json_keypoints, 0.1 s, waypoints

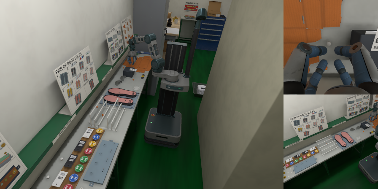R -161 -503 950, 0 0 -100, 71 -70 0, 31, tips 0 -25 157, 25 0 157, 0 25 158, -25 0 158. Base. Camera 1790 -31 1855, -81 -14 -56, -20 98 5
{"arm": {"points": [-160.7, -502.7, 1070.4, -179.3, -484.6, 950.5, -142.5, -520.6, 950.3], "thumb": [0.0, -25.4, 157.3], "index": [25.4, 0.0, 157.5], "middle": [0.0, 25.1, 157.6], "ring": [-25.1, 0.0, 157.5]}, "base": [0.0, 0.0, 0.000]}

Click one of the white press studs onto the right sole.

{"arm": {"points": [-160.5, -502.4, 1055.4, -179.0, -484.6, 935.4, -142.8, -520.6, 935.4], "thumb": [0.0, -25.0, 157.5], "index": [25.8, 0.0, 157.6], "middle": [0.0, 25.0, 157.5], "ring": [-25.5, 0.0, 157.7]}, "base": [-0.2, 0.0, 0.000]}
